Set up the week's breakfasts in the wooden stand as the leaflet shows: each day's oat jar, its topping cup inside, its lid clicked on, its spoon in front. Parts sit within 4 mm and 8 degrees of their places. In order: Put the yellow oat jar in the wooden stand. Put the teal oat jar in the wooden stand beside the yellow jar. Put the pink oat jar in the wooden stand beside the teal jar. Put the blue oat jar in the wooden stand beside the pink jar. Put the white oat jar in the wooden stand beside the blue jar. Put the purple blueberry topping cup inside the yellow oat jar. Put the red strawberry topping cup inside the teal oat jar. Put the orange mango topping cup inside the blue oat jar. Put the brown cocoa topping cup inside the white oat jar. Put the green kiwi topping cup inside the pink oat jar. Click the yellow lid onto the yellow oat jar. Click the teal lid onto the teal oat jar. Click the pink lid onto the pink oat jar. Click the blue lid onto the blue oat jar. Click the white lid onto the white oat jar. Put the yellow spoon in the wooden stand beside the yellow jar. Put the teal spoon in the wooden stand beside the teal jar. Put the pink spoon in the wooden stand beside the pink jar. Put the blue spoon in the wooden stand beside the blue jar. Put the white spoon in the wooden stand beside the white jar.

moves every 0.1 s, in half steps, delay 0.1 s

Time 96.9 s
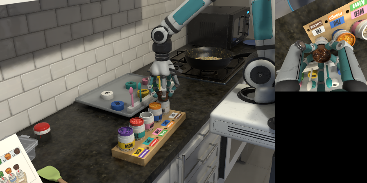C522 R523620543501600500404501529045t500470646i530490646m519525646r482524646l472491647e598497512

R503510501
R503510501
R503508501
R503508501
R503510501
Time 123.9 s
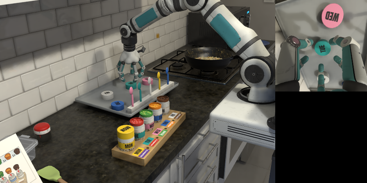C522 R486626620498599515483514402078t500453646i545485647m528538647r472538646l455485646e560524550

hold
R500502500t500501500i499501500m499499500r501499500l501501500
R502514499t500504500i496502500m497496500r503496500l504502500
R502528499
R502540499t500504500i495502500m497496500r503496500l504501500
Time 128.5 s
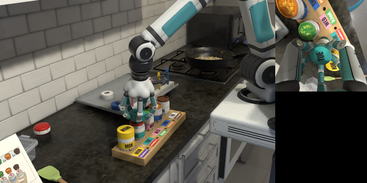C522 R496618493490599514450507413053t500464646i533489646m520527646r480527646l467489646e585499503

R503508501497500502500
R503508501m490484493
R503506501
R500504500
R497502499499500498500
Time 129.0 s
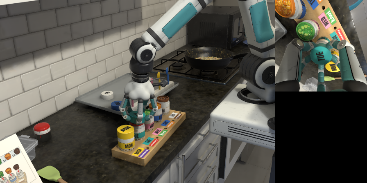C522 R496620493489599512450505413053t500464646i533489646m520527646r480527646l467489646e585499503

R498504501
R498506501501500497500
R501508502501500494500
R503508501501500494500
R503508501501500494500
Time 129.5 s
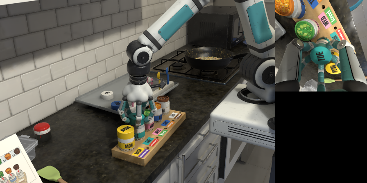C522 R495622493493599513451507413053t500464646i533489646m520527646r480527646l467489646e582500502

R500506500500500496500
R498508501499500491500
R498508501500500486500
R500510500503500489500
R502510499
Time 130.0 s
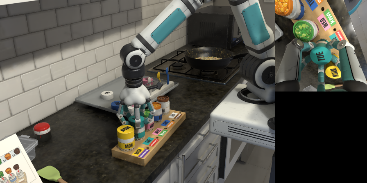C522 R495624493502599513451512413053t500464646i533489646m520527646r480527646l467489646e576503501

R503506501
R503510501
R503514501
R503516501
R501512502
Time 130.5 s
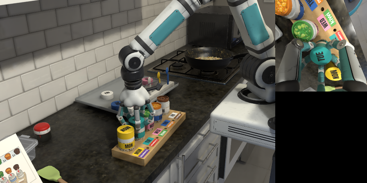C522 R495625493502599514451513414053t500464646i533489646m520526646r480527646l467489645e574503501

R501508502i482507493m488486493l516506494
R503506501
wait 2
R501502502t500508497i489504496m493491496r507491496l510503496
R501498502t500501500i498501500m499498500r501498500l502501500
Rt500499500i501500500m500501500r500501500l499500500
hold
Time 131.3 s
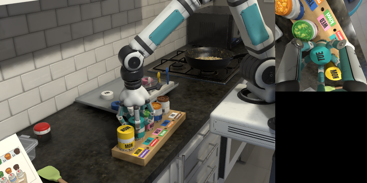C522 R495625493503599514451514414055t500462647i534488647m521528647r480527647l466488646e574503501

R504498502t500500499m500501500r500501500
R504494502500498500500t500499500i500500499r499501500l499500500
R502478503t500496500i503499500m502503500r497503500l496499500
R503460512t500492500i509497500m506509499r494509499l491497500
R508452540498500501500t500492500i510497500m508511499r494509500l491497500
R512454568m506509499
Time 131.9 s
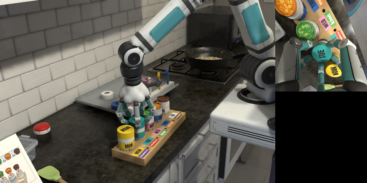C522 R495621494503599514452513413065t500458646i538487646m524532647r477532646l461487646e577502502

R514456593498500501500m502503500
R513458607498500501500
R513462615497498499500
R511468616497498499500
R508474618
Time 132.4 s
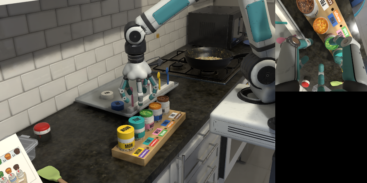C522 R498608523502599511453510412079t500453646i545485646m528539646r472538647l455485646e587499510

R507480621498500501500
R507486621
R507490621498498501500
R504496620
R505502622498498501500
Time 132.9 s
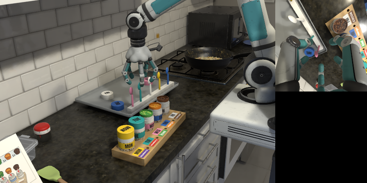C522 R499604552501600508454507412079t500452646i545485646m528539646r472538647l455485646e586499516

R507508621497498499500
R506512619
R508520618498500501500
R511526618497498502500
R514532616497498502500
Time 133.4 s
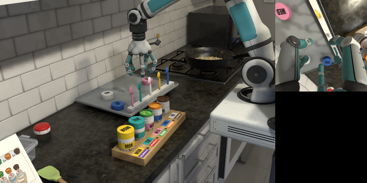C522 R500607585501600504455504411079t500452646i545485646m528539646r472538647l455485646e577505529

R516538613
R519544609498498501500
R522548607498498501500
R523550601
R522548592500500500500
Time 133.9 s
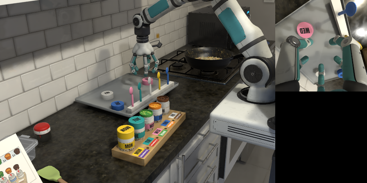C522 R505619616500600500456500410079t500452646i545485646m528539646r472538647l455485646e570516548

R517540569
R513528546501500502500
R507512522
hold
hold
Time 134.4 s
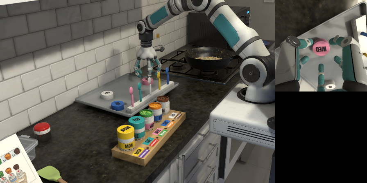C522 R508628633500600500457500410079t500452646i545485646m528539646r472538647l455485646e567526560

hold
hold
hold
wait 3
R501510497t500503500i497501500m498498500r502497500l503501500
R501522497t500504500i496502500m497496500r503496500l504501500
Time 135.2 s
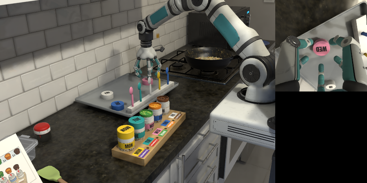C522 R508628633500600500456500410079t500453646i545485646m528539646r472538647l455485646e567526560

R502532499t500504500r503496500
R502532499t500504500i496502500m498496500r503496500l504501500
R502524499t500504500i496501500m498497500r503496500l504501500
R503516498t500504500i496501500m498497500r503496500l504501500
Rt500504500i496501500m497497500r503496500l504501500
